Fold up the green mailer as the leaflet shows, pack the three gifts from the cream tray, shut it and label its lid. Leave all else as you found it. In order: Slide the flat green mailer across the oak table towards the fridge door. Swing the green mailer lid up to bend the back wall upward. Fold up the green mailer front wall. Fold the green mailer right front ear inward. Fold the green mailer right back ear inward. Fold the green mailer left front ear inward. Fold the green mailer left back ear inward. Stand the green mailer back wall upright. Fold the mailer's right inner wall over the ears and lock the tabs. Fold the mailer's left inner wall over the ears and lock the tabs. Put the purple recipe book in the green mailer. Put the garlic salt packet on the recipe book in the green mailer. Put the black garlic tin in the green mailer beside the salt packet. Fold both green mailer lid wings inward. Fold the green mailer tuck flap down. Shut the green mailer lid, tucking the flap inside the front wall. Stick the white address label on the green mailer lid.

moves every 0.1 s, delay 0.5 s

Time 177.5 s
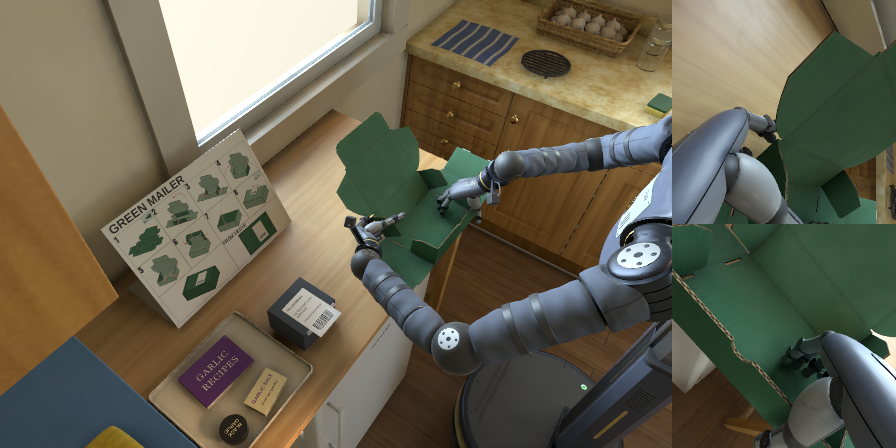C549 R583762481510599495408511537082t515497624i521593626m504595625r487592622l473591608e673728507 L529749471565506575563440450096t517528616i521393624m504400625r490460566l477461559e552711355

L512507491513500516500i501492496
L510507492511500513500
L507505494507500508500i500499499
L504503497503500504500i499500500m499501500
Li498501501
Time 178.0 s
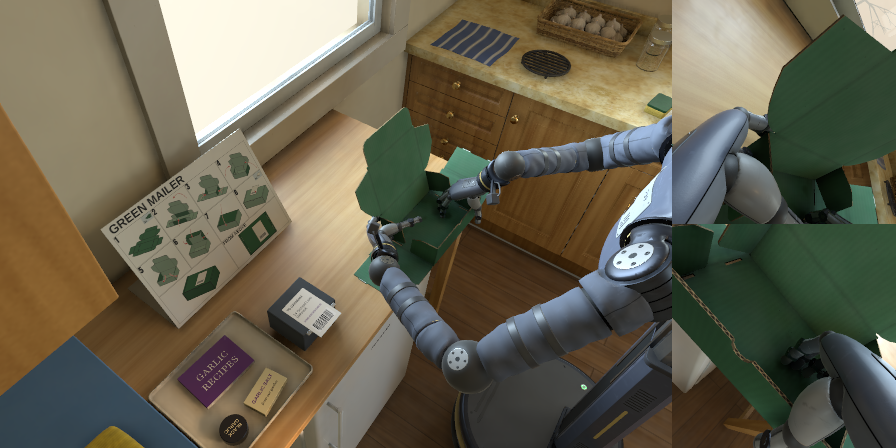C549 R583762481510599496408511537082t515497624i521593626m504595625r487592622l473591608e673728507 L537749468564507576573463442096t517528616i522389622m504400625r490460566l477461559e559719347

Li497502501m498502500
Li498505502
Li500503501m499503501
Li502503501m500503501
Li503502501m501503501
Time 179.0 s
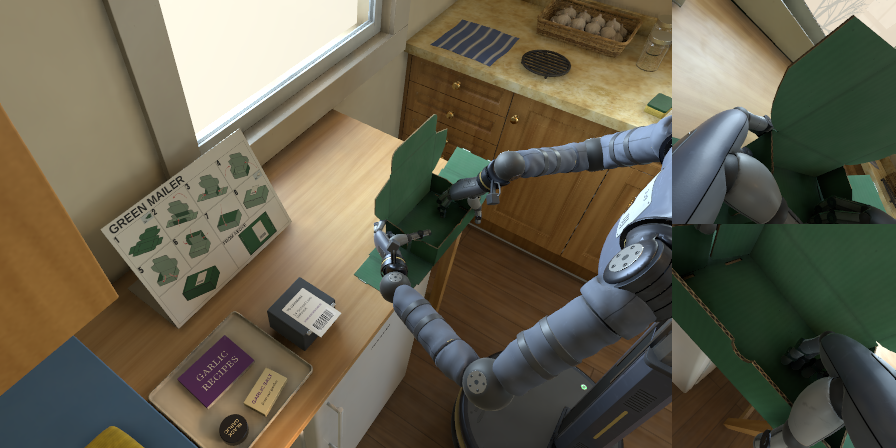C549 R583762481510599496408511537082t515497624i521593626m504595625r487592622l473591608e673728507 L541751465563507577577480439096t517528616i521395624m503402626r490460566l477461559e568727345

L500503500502500503500i494496497m500501500
L500504500503500505500i494498498e506505501
L501505499505500506500i496503501m499502501
L501505500506500507500i499503501m499502501
L501506500506500507500t500503498
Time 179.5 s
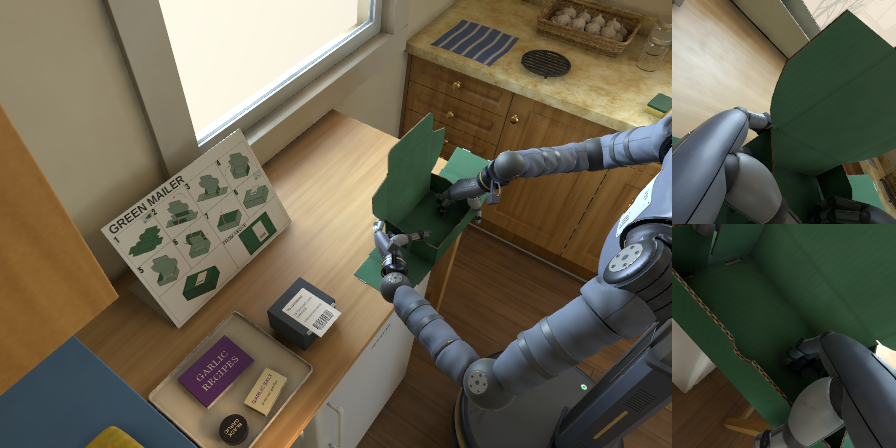C549 R583762481510599496408511537082t515497624i521593626m504595625r487592622l473591608e673728507 L541751465563507577577481439096t517529616i522388621m505398624r490460566l477461559e568728345

L501506500505500506500t497504497
Rr500506500l500506497 L501505500503500504500t493504497
Rt500499500i500504499m499502501 Lt490503497
Ri500505499 Lt487502498
Rm499503501 Lt485501498
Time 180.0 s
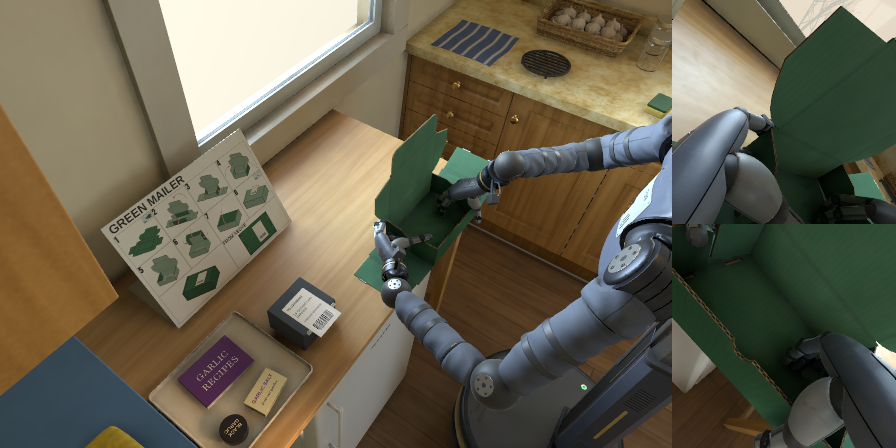C549 R583762481510599496408511537082t515497624i521593626m504595625r487592622l473591608e673728507 L541752464562507578578496438096t522529616i517391623m504400625r490460566l477461559e574733348

Ri500505499 Lt484499500
hold
R502503501t500507500i500492500m500492501r500493500l499494502
R503495500t500512500i500487501m500488501r500488500
R504481498500500499500t500511500i500487500r500488500l499494501
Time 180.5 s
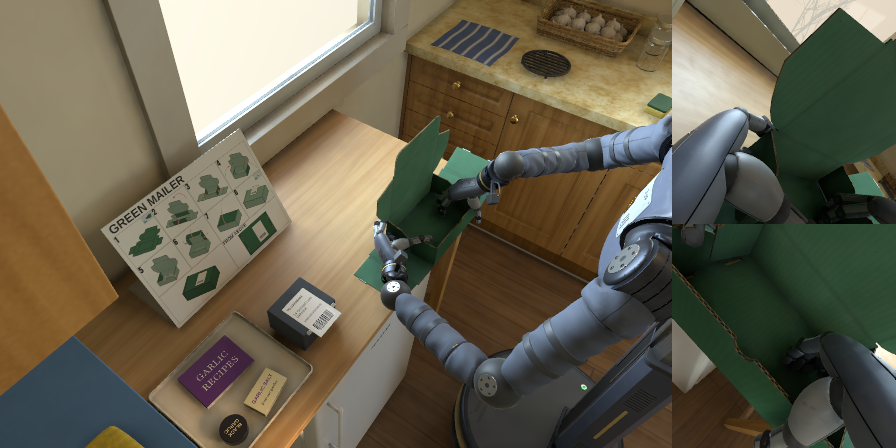C549 R583763481510599496408511537084t515497624i521597625m504595625r487597622l473594607e673728507 L541752464562507578578499438096t523531614i517392623m504401626r490460566l477461559e575733348

R504462496501499503500t500510500i500489500m500495500r500490500l499499499 Lt485502498i500501500
R505451495502498506500t500504500i500496500m500496500r500495500l499501499e495488511 Lt482501497
R505449496502498507500t500503500i500497500r500497500l499502498 Lt480502496
R505453502502493507500t500504500i500497500m500498499l499501498 Lt479503494
R506460512501484507500t501520498i500488499m500494499 Lt480501496
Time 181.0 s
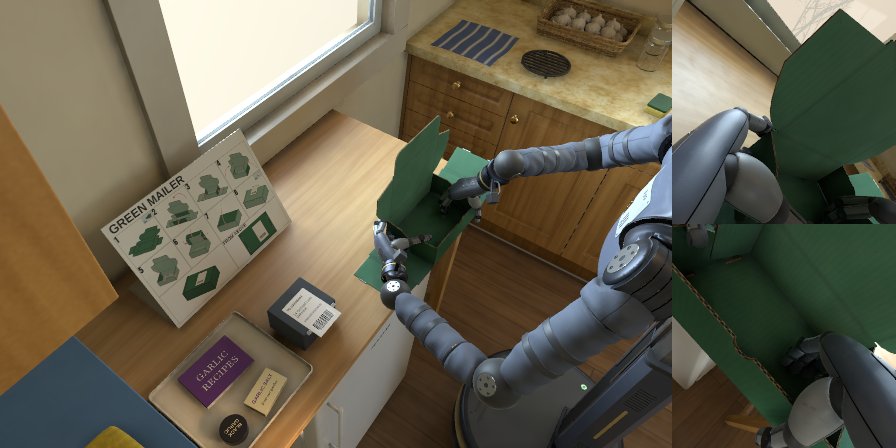C549 R584759481512599496408512537064t515506625i521587626m504585626r487587622l473585610e672728508 L541752464562507578578498438096t522529615i517393623m504401626r490460566l477461559e574733348

R506468521500476508500t500503500i500498500m500499500 Lt481499498
R506479526498472508500t500497500i500502500m500501500
R506486529498471507500
R505489530498472506500i500503500
R504489530498472507500
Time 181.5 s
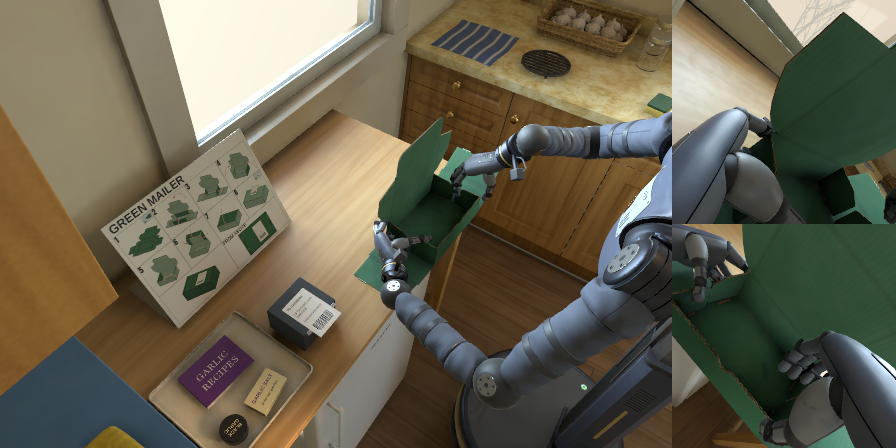C549 R586734482499600500403499526048t515516624i521578625m504580625r488582622l472583609e673720515 L541752464562507578579498438096t518532613i517396624m504401626r490460566l477461559e574733348

R505489530498471507500
R507490533498471508500
R510492538498473511500
R516498544496479515500
R523507550494488519500
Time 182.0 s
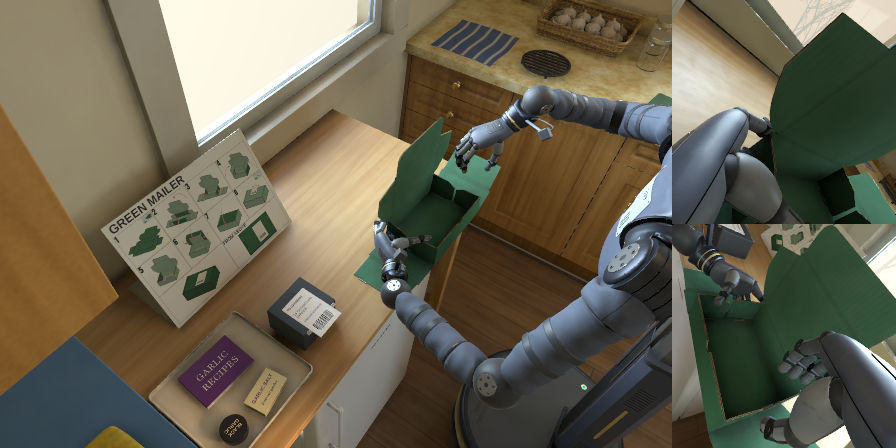C549 R589726496488599493404486475052t515513624i521580625m504581625r488582622l472584609e690708525 L541752464562507578579497438096t519530615i517396624m504401626r490460566l477461559e574733348

R528514554493496521500
R531518555492502521500
R528524549492504520500
R521532538493503516500
R511539523496502511500
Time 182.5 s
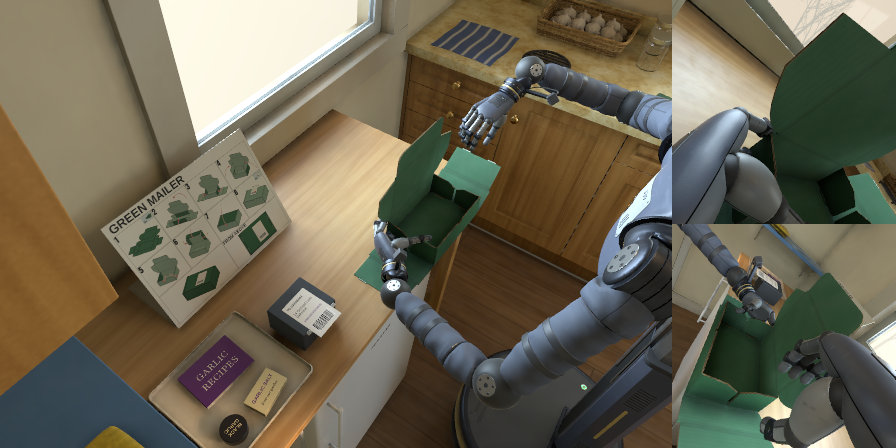C549 R596723517469593480428464441053t515513624i521580625m504581625r488582622l472584609e700706525 L541752464562507578579497438096t519530615i517396625m504401626r490460566l477461559e574733348

R500543506
R492540492500500501500
R486532483
R483525479
R482521478
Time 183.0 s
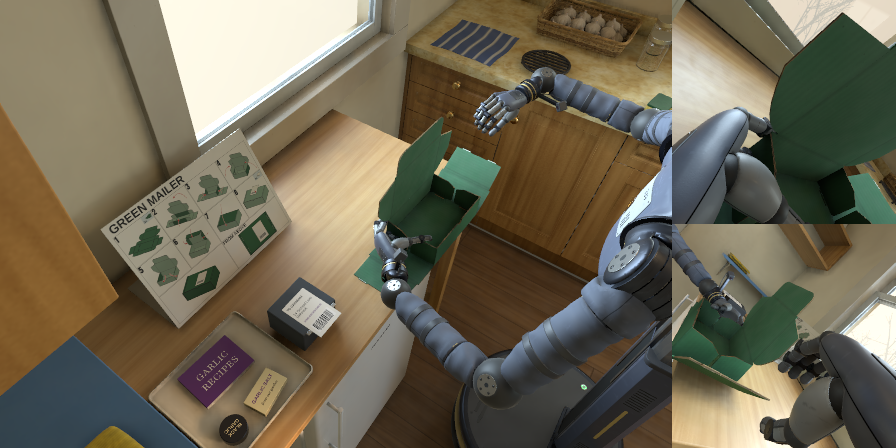C549 R608736540440575472442435451053t515513624i521580625m504581625r488582622l472584609e707716517 L541752464562507578579497438096t519530615i517396624m504401626r490460566l477461559e574733348

R485516482
R492511489
Lt484496500i500501500
Rm502500501 Lt483495501
Rm502500502 Lt482493501
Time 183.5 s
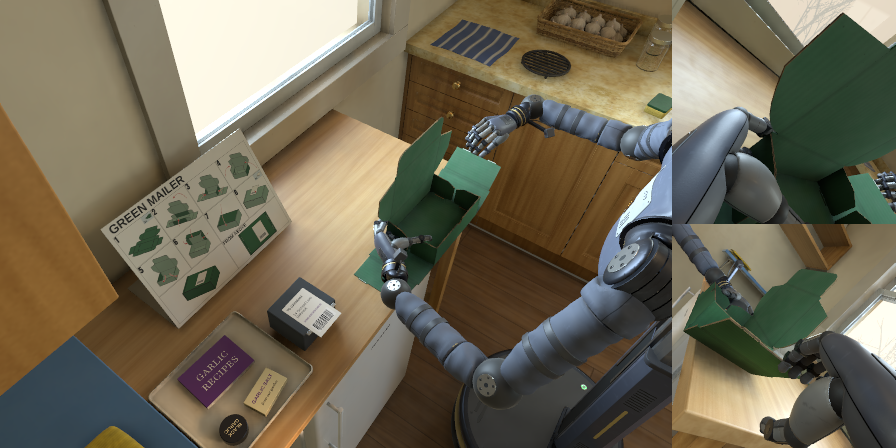C549 R602752533439574472443434451052t515513624i521580625m504581625r488582622l472584609e702724511 L541752464562507578579497438096t519531614i517396625m504401626r490460566l477461559e574733348

R491503489502497496500m503499502 Lt481492502
R484492483502495496500 L502507501t480495499i500497499
R480484479503494495500e495492509 Lt484499497i500496499
R478483476504495495500m503500501
R478483476504496495500
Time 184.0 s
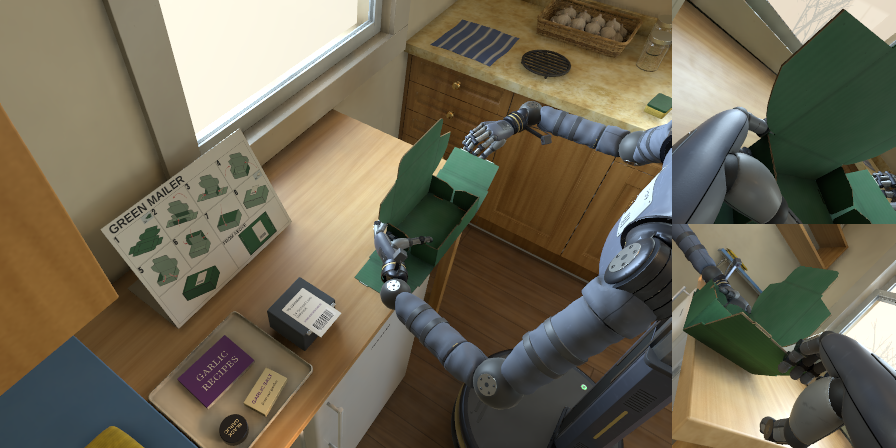C549 R601753532437572472444432453053t515513624i521580625m502581625r487582622l472584609e702725510 L541752464562508578578498438096t518529615i517400626m504401626r490460566l477461559e574733348

R479484475504497496500m502498500 L502503501t504506498
R480484474504497497500 Lt507505499i500502501
R481487474504498498500 Lt506504499
R480492474504498498500 L500499501t500502499
R479498472504498497500m499501500 L500500501t499500500i499500500
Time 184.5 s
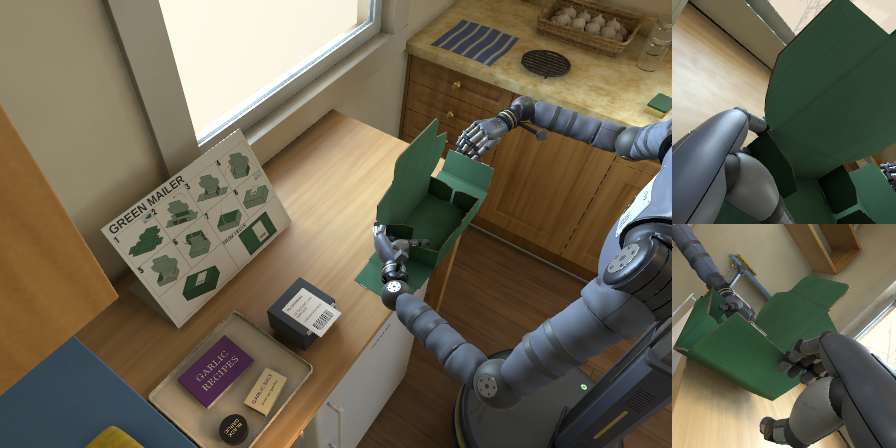C549 R592745522443576470444437446053t515513624i521580625m505581626r487582622l472584609e699723513 L541753464562508578579499438096t499525614i517395624m504401626r490460566l477461559e575734348

R478503472505498496500m498501499 L500500500t499500500
R479508475507498494500i500501500e482497504 Li499500500
R483512479509497492500 Li500501500
R486516483511496490500i500504501
R489518487513497486500i500505501
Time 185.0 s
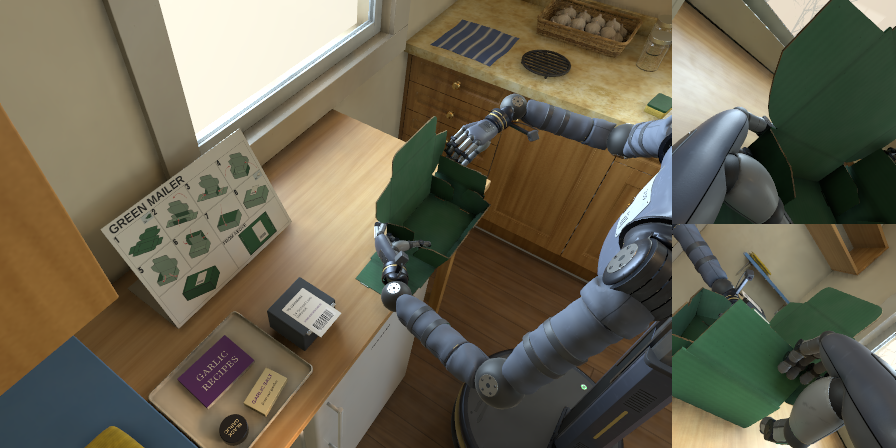C549 R581740508448581474443444440052t515513624i521580625m506580626r487582622l472584609e692723514 L542753464562507578579500438096t505530613i517397625m504401626r490460566l477461559e576734348

R493517492517498483500 Li500499500
R496516495520499480500i501506500
R497515498522499479500
R499513501519499483500 Li500503501
R501516503511499490500 Lt501500500
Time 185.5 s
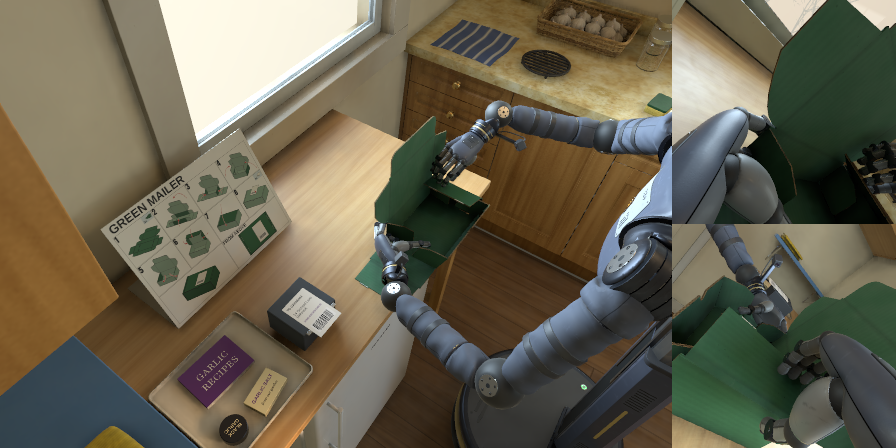C549 R574746499463592487439465429051t515513624i520578625m504581625r487582622l472584609e681720517 L542753464562507578579500438096t505530613i517397624m504401626r490460566l477461559e576734348

R502518504505500494500i502504502 Lt503500500
Ri502505502 Lt504500501
Lt501500500
Ri502505502 Lt498500500
L499500503498500497500
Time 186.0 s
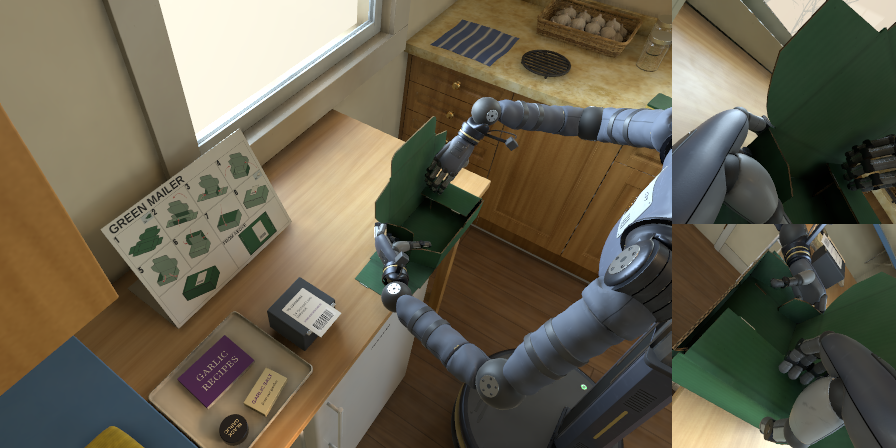C549 R572746498487598514437503423052t515513624i520580624m504581625r487582622l472584609e668712520 L542753464562507578579500438096t505530613i516395624m504401626r490460566l477461559e576734349

R502519504503500496500i502505502 L498496504492500490500
L497493502488500485500
L496494498490499487500
L495498495493499492500i501500500
Ri502506502 L496500497
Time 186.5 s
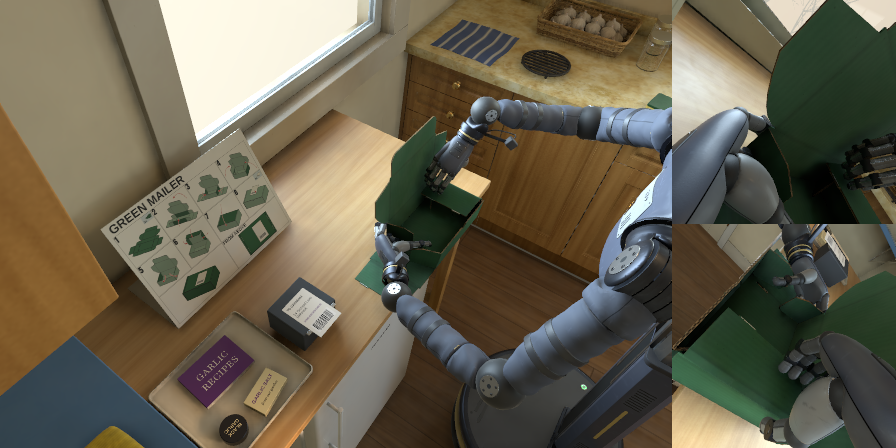C549 R572746498487598514437503423052t515513624i521580625m504581625r487582622l472584609e668712520 L542753464562507578579498438096t506529614i516395624m504401626r490460566l477461559e575734348

L497501500499500499500
Ri503506501
Lm501500500
hold
hold
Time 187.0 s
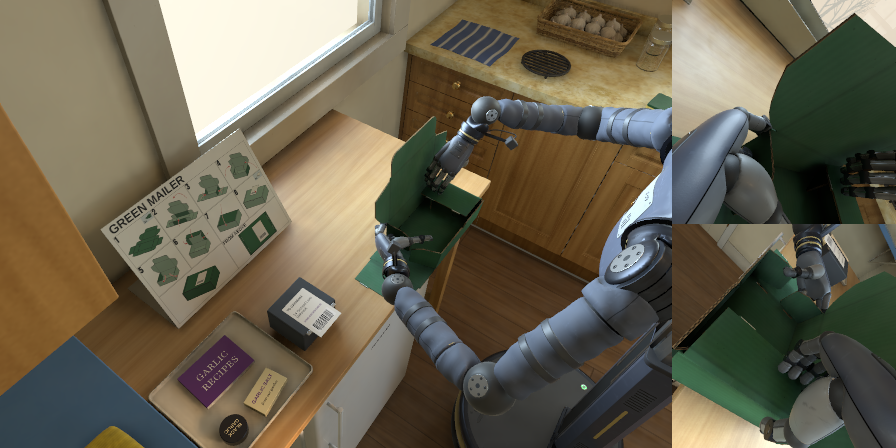C549 R572746498487598514437503423052t515513624i521580625m504581625r487582622l472584609e668712520 L541750462562507578577476441096t505529614i517395624m504401626r490460566l477461559e566725342

L497502501
hold
hold
L497502502
R502520503
hold
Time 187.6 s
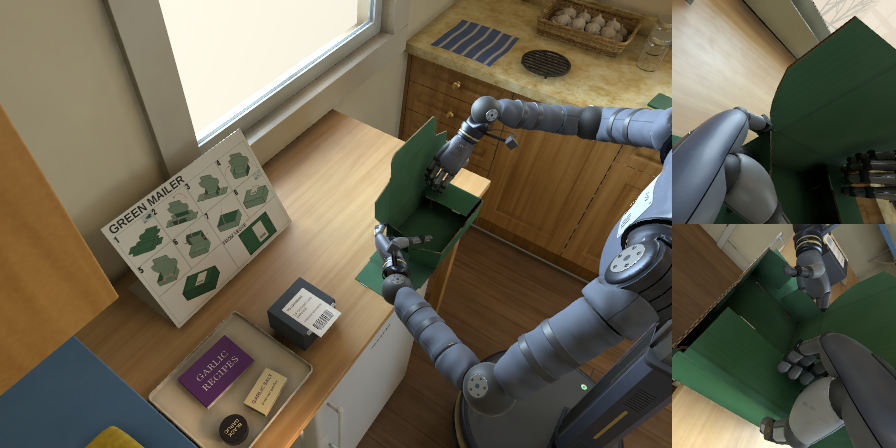C549 R572746498487598514437503423053t515513624i521581626m504581625r487582622l472584609e668712520 L541750462562507578577476441096t505529614i517395624m504400626r490460566l477461559e566725342

L492501497499500499500
L485501491499500498500
Ri502506500 L479500484498500497500e493490492
L479499480497500496500e492486488
L488491477497500497500
L502483475498500498500
Ri501505502 L511477475
L514476477
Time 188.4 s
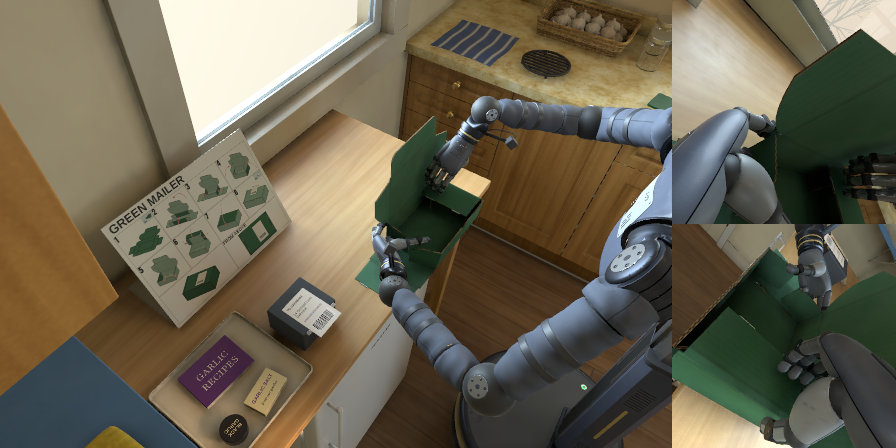C549 R573746498487598514437502423053t515513624i521581626m504581625r487582622l472584609e668712520 L538750459563507578576474441096t505529614i517395624m504400626r490460566l477461559e565723340

L510484485
L503495495
hold
hold
Ri502506501
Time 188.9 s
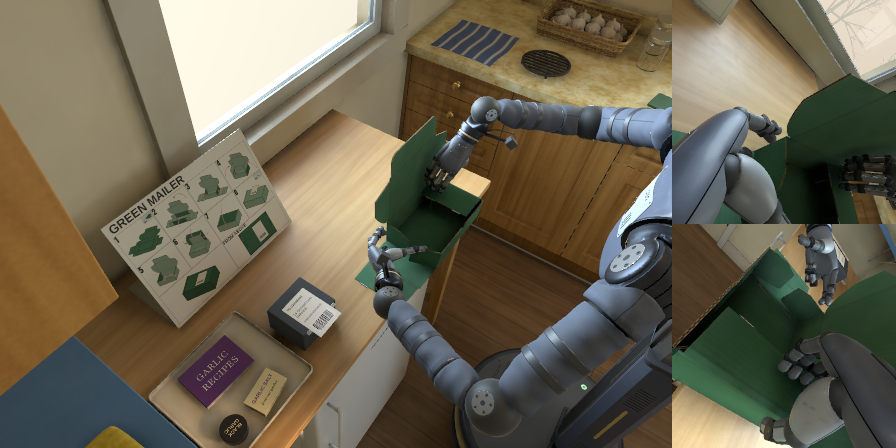C549 R573746498487598514437503423053t515513624i521581625m504581625r487582622l472584609e668712520 L537741446562507578576470442096t505529614i517395624m504400626r490460566l477461559e564713325

Lt501491505i498511503m500516498
Lt507458507i499548503m501552470
Ri503506501 Lt513434488i500553500m501553449
Lt514437463i501538498m502535453
Lt508463458i501513498
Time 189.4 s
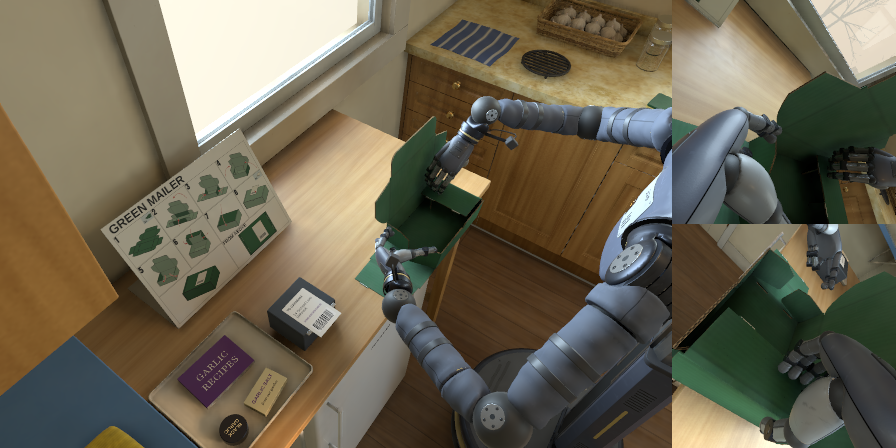C549 R573746498487598514437503423053t515513624i521581626m504581625r487582622l472584609e668712520 L540738443563507578575470442096t505529614i517395624m504400626r490460566l477461559e565712323

Lt489508464i500505499
Lt485527474i501507499
Lt485530478i500508497
Lt490531476i500504498
Lt492528486i499501499
